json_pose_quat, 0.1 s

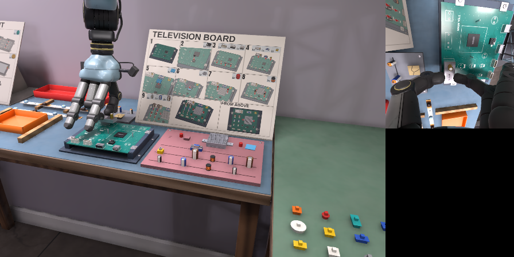R 693 -57 39, -15 2 -99, -98 10 15, 17, tips 0 -22 158, 30 119 162, 0 18 160, -30 116 165. Camera -27 -426 379, 89 14 -43, 16 -99 2
{"arm": {"position": [0.693, -0.057, 0.039], "rotation": [0.052, 0.667, -0.741, -0.058], "gripper": 0.017, "thumb": [0.000, -0.022, 0.158], "index": [0.030, 0.119, 0.162], "middle": [0.000, 0.018, 0.160], "ring": [-0.030, 0.116, 0.165]}}

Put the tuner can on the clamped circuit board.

{"arm": {"position": [0.693, -0.057, 0.035], "rotation": [0.052, 0.671, -0.738, -0.057], "gripper": 0.014, "thumb": [0.000, -0.021, 0.157], "index": [0.030, 0.120, 0.161], "middle": [0.000, 0.015, 0.159], "ring": [-0.030, 0.120, 0.161]}}
